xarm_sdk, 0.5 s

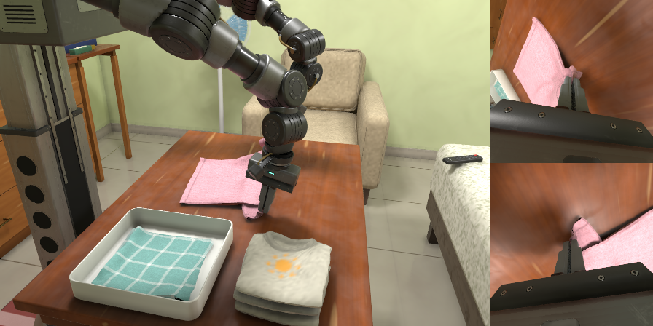R 559 -145 25, -19 3 -98, -97 14 19, 2. L 527 159 88, -42 -32 -85, 67 52 -53, 3. Camera 677 -901 510, -19 88 -44, 98 21 0
right.set_servo_cartesian([558.9, -145.0, 24.7, 168.9, 0.1, -98.5])
right.set_gripper_position(19)
left.set_servo_cartesian([527.1, 159.2, 88.0, -148.0, -0.3, 128.0])
left.set_gripper_position(23)

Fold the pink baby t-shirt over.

right.set_servo_cartesian([559.3, -145.4, 26.1, 168.9, 0.1, -98.2])
right.set_gripper_position(313)
left.set_gripper_position(5)
